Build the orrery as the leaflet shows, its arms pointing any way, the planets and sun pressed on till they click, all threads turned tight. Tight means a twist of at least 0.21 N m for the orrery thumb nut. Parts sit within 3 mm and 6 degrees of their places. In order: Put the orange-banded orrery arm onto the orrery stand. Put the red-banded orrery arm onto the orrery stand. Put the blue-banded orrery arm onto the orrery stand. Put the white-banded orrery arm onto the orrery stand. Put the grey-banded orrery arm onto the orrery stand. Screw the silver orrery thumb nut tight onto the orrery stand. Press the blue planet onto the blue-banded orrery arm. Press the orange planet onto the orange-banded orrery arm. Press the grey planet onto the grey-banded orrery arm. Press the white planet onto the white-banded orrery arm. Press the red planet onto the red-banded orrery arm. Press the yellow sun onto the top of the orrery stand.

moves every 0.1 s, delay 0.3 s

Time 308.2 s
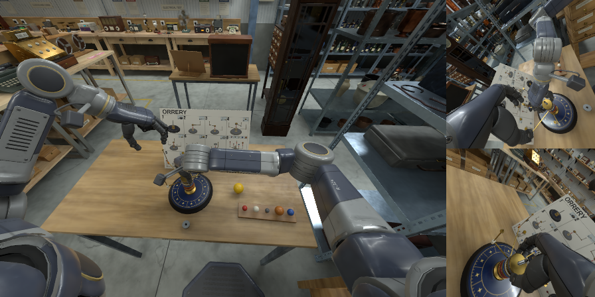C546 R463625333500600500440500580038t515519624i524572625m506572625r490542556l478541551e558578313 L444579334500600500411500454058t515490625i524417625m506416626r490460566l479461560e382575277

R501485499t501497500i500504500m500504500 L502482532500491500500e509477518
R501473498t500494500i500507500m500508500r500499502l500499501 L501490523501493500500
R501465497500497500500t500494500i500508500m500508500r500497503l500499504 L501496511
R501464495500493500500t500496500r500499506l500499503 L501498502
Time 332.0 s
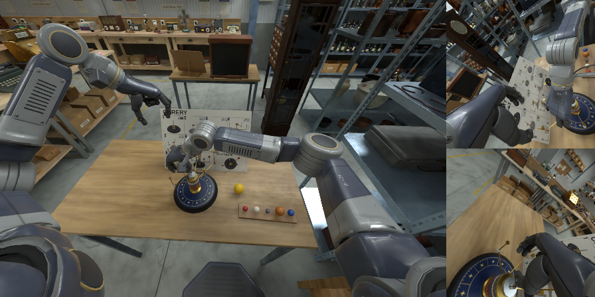C546 R459621336500600500405500531035t508527620i524577625m506578625r490540566l479539559e561572313 L445570353500600500420500439058t515490625i524417625m506416626r490460566l479461560e388563288

Rt511476504
Rt510486504i500497500m500496500
R507506497500499500500t503492504i500495500m500495500
R510507496499497500500t502493504i500495500e507501499
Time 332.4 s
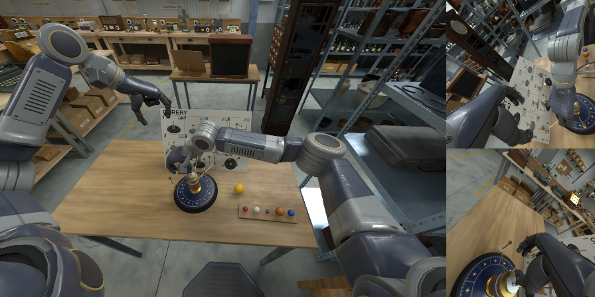C546 R459620333500600500405500531035t511527621i524577625m506578625r490540566l479539559e562571313 L445569353500600500420500440058t515490625i524417625m506416626r490460566l479461560e388563288

R511508495499496500500t502494503i500498500e507502499
R510508495500495500500t501488503i500499500e507506498
R508508496500488499500t501482504
R506507497499479499500t501478505
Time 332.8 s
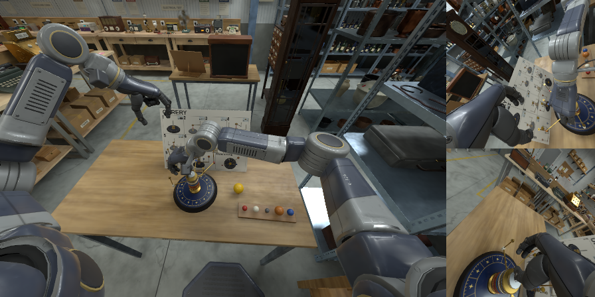C546 R461620333500600500404500528023t514535621i524573625m506573625r490540566l479539559e563571314 L445569354500600500420500439058t515490625i524417625m506416626r490460566l479461560e387563289

R505507498499469499500t501474506
R505507500500460499500t500471505
R505508501500456499500t498468505
R505509502500454499500t495466504e462499500
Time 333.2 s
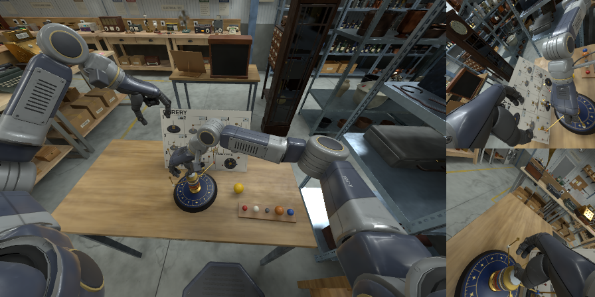C546 R462620332500600500400500504020t517537620i524572625m506573625r490540566l479539559e564573313 L445569354500600500420500440058t515490625i524417625m506416626r490460566l479461560e387563289

R506510504500454500500t492465503e453492500
R506510507501455500500t490463502
R506510509501469500500t485461501m501502500
R506510511500487500500t481458500
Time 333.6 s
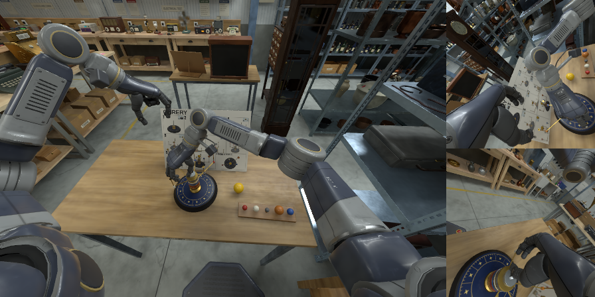C546 R462619331500600500418500442023t525533623i524572625m506571625r490540566l479539559e551575315 L445569354500600500420500440058t515490625i524417625m506416626r490460566l479461560e387563290

Rt479457498
Rt477457498m501502501
Rt476459498
Rt475463498m500502501
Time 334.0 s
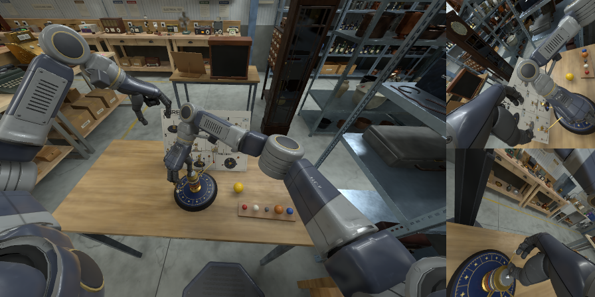C546 R462619331500600499444499417025t528532623i524572625m506571625r490540566l479539559e537572315 L445569354500600500420500440058t515490625i524417625m506416626r490460566l479461560e387563291

R507513518t480474499i500496500m500496500
R509517524t486491501i500495500m500494500
R511522530t487495501i500495500
R510522526500500501500t487492503i500495500m500494500
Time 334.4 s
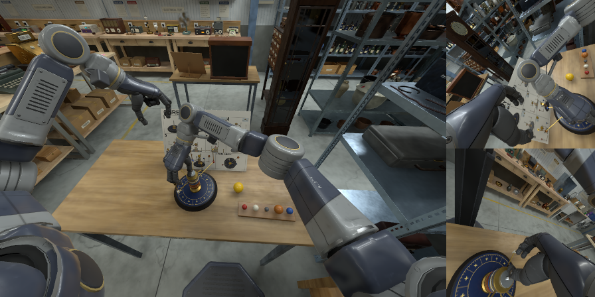C546 R462619331501600499444500417027t527530624i524572625m507573626r490540566l479539559e536572315 L445569355500600500420500440058t515490625i524417625m506416626r490460566l479461560e387563292

R509518516499500500500t492488506i500495500m500494500
Rt497482508i500495500m500494499
R505512501500502500500t496480510i500495500m500494500
R504512499501507499500t496480511i500499500m500494500
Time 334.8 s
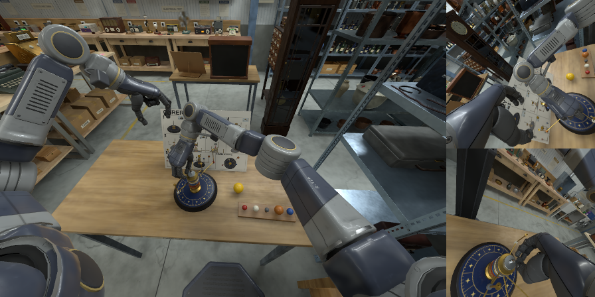C546 R464622336500600500443500418000t518552615i524566625m507565626r490540566l479539559e534571313 L445569354500600500420500439058t515490625i524417625m506416626r490460566l479461560e387563290

R504512500501512499500m500495500
R504513501501521499500t497483509m500494500e529512504
R503514501501530499500t497485508m500493500e539513503 L501500501
R503514501500535499500m500494499e541514500
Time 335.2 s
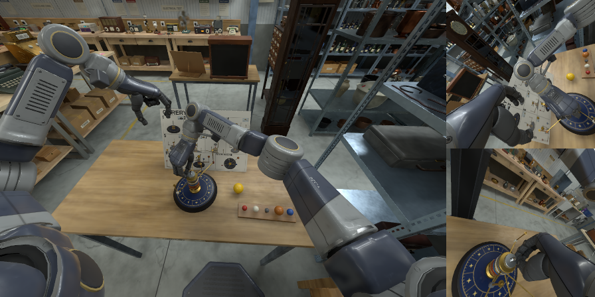C546 R464622337499600500438499422000t518555616i524563626m507558626r490540566l479539559e536572313 L445569354500600500420500440058t515490625i524417625m506416626r490460566l479461560e387563290

R504508499500537499500t498489506e538510499
R505505497500538499500t498491503i499496499m499494497e535505498
R505506496500538500500t499498501i499492498m499491496r500500498l500500499e530500498
R503506496500537500500t499499500i499492498m499491495r500500497l500500498
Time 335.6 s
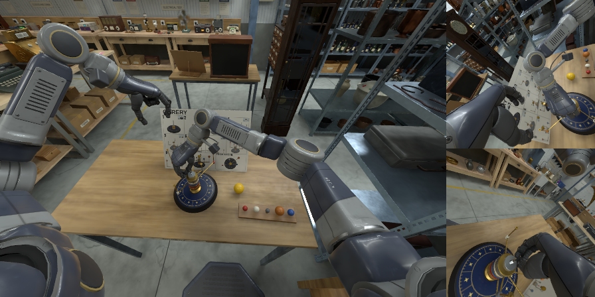C546 R464623337500600499410500457000t517553620i524563626m507554627r490540566l479539559e551575313 L445569354500600500420500439058t515490625i524417625m506416626r490460566l479461560e388563289

R502505495500537500500i499493498m499491495r500500497l500500497
R502505494500534500500t500501500i499493498m499491495r500500497
R501504494500529500500t500502499m500491495l500501498
R500504494500524500500t501503499i499493498m500490495r500501498e497490502
